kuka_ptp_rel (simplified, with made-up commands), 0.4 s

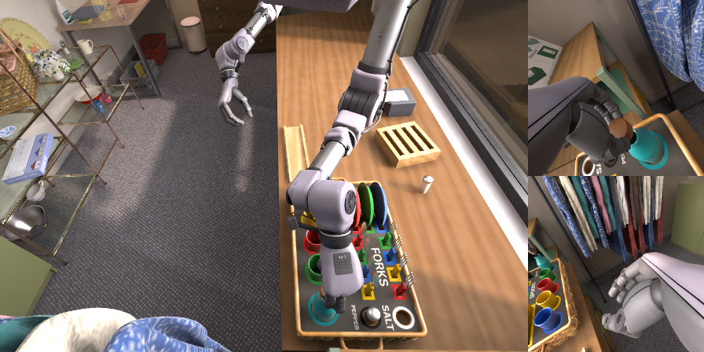R joints -59 3 139 40 -40 15, 177 -156 273, 9 72 -69, 96 -25 -14, 26, tips 15 26 125, 22 67 125, 5 67 125, -13 68 122, -33 68 109. L joints 12 -3 81 -26 -64 41, 546 305 221, 0 -1 -100, -81 -59 1, 27, tips 16 -25 124, 22 -67 125, 5 -67 125, -12 -43 55, -28 -41 51. Torso joints 712. Base. Camera 751 333 851, -51 -39 -77, -52 85 -9

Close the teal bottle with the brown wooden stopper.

R: GRIP(25.8)
L: PTP_REL {A1 -0.02, A2 0.10, A3 -0.38, A4 0.02, A5 0.37, A6 0.18}
L: GRIP(12.5)
L: SET_thumb({thumb_x -1.2, thumb_y 0.0, thumb_z -0.8})
